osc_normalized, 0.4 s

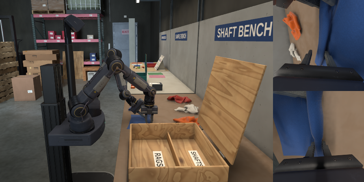R 498 -67 820, -1 -1 -100, 100 0 -1, 25. L 493 77 833, 73 3 -68, -68 2 -73, 44. Base. Camera 410 -1436 1374, 0 97 -23, 100 -1 -1

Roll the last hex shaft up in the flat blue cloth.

[-0.032, 0.000, 0.007, -0.028, -0.397, 0.004, 1.00, -0.010, -0.002, -0.014, -0.038, 0.394, 0.014, 0.20, 0.000, 0.000, 0.000]
